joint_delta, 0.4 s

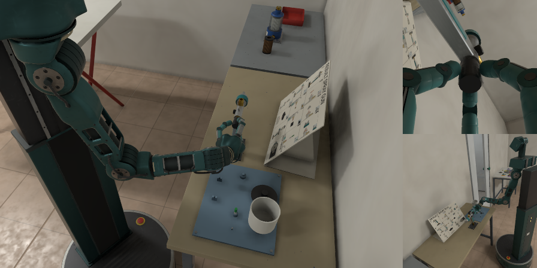R joints -47 10 90 45 -63 -96, 240 479 970, -51 86 0, -46 -27 85, 26, tips 0 -21 152, 19 11 152, -19 11 152. Torso joints 718. Base. Camera 718 -205 1735, -49 52 -70, 71 70 2

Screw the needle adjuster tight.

R501507496497469539481t500505498i494496498m506497498 B500500500
